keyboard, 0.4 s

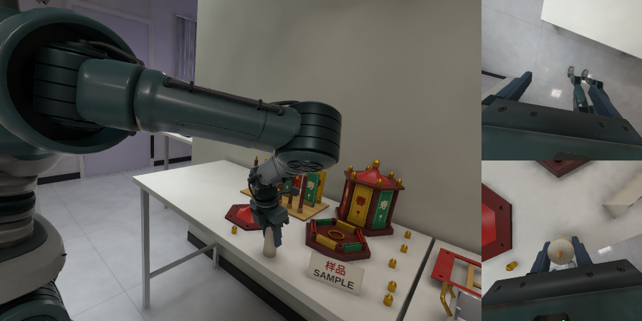R 129 408 647, 24 96 17, 56 0 -83, 39. L -478 83 984, 1 100 0, 78 -1 -63, 110. Base. Camera 463, 2 27 96, 100 -9 0

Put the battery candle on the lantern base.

R> d2 r19 s4 x10
